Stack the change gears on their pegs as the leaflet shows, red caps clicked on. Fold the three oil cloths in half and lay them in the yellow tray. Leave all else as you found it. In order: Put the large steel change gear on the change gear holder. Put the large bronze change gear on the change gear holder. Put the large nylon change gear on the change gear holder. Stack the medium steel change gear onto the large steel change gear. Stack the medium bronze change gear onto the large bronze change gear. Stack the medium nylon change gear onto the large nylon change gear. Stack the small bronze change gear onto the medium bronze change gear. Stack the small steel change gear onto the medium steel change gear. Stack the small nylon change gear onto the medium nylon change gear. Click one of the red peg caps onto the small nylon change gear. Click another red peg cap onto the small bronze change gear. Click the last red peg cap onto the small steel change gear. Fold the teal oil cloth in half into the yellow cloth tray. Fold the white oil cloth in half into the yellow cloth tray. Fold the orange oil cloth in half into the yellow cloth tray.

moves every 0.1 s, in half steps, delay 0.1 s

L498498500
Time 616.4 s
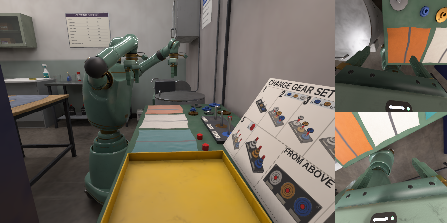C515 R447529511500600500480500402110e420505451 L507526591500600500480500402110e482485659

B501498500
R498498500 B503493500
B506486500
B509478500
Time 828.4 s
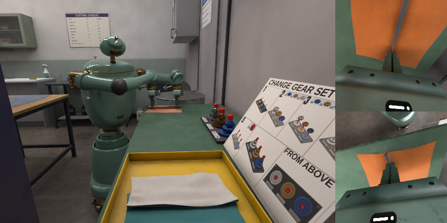C515 R468580566500600500496500600012e429534505 L511579566500600500496500600002e515538638

R504508500500500500507e500512502
hold
hold
R500502500
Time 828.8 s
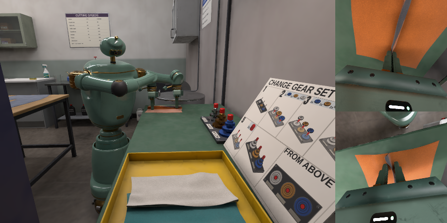C515 R468581566500600500496500600019e429535505 L511579566500600499496501600002e515538638

R500502500500500500509
hold
R500502500500500500510
hold
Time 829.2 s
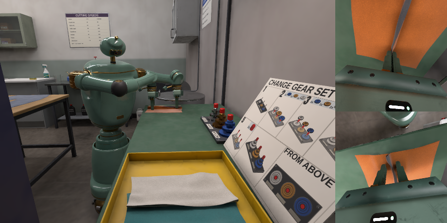C515 R468581566501600500496500600036e429535505 L511579566500600499496501600002e515538638

R500502500500500500510
hold
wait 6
L502502502
R502504500500500502506 L502498502
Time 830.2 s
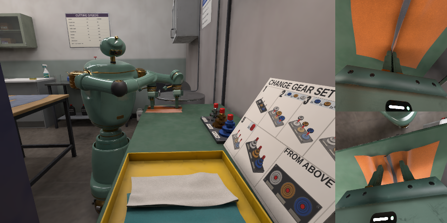C515 R468581566501600500496500600045e429535505 L511579566500600500496500600002e515537638

R502504498 L502496500
R499504494500500500507 L500496500
R499504492
R499504492500500500506
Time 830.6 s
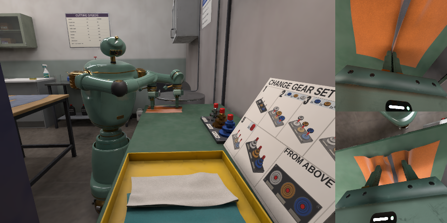C515 R468581565500600500496500600056e428535505 L511578566500600500496500600002e515537638

R501504490
R501504490500500500506
R499504490
R499504490500500500506
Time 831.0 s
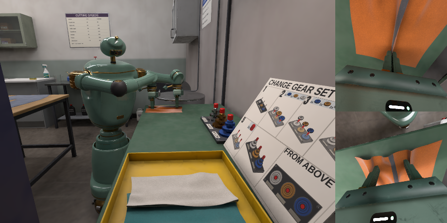C515 R469581564500600500496500600067e428535504 L511578566500600500496500600002e515537638

R499504490
R499504490500500500506
R501504488
R501504488500500500507
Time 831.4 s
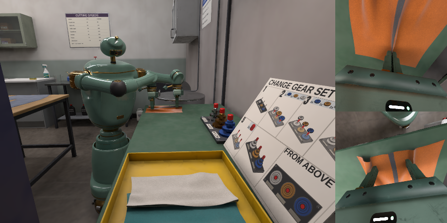C515 R469581563500600500496500600077e427535503 L511578566500600500496500600002e515537638

R499504490
R499504492500502500507
R499504492 L500498500
R499504494
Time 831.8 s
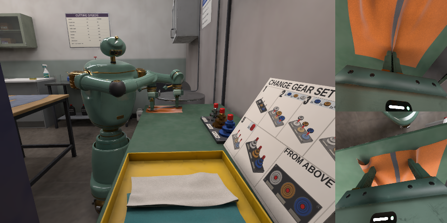C515 R469581561501600500496500600089e427535502 L511578566500600500496500600002e515537638

R499504494
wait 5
L500500498
hold
hold
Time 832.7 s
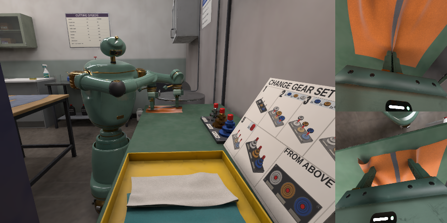C515 R469581561501600500496500600089e427535501 L511578566500600500496500600002e515537638

L500500500
hold
R500500496500500500497
R500494496
R498488500500500500490
R499484508500500500490
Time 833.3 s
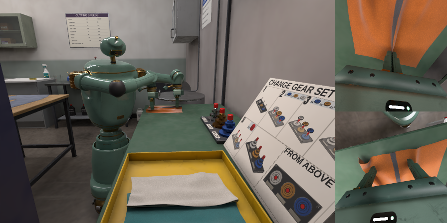C515 R469580560500600500496500600077e427534501 L512578566500600500496500600002e515537638

R499486514500500500475
R500492518
R500498518500500500484
R499502514
